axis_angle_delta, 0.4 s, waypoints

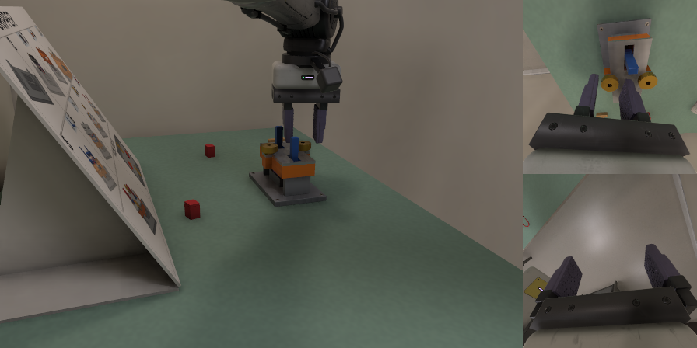R 446 68 321, -4 14 -99, 88 -46 -10, 94. L 506 369 88, 0 0 -100, 30 95 0, 33. Base. Camera -124 658 264, 89 -31 -33, -33 -94 1

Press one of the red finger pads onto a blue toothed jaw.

right position: 0.0 0.0 0.0
left position: 1.4 0.7 2.9; rotation: 0.00 -0.32 0.95 25.9
